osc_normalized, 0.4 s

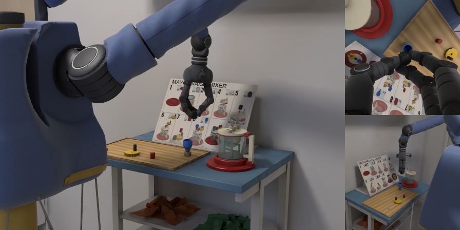R 600 -172 182, -6 5 -100, -72 69 7, 0, tips 0 -14 175, 15 21 178, -15 -5 172. Camera -806 -1283 514, 74 64 -19, 66 -75 0

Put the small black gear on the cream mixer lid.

[0.068, -0.509, 0.168, -0.017, 0.050, -0.272, 1.00, 0.000, 0.000, 0.000, 0.000, 0.000, 0.000, 0.000, 0.000, 0.000]
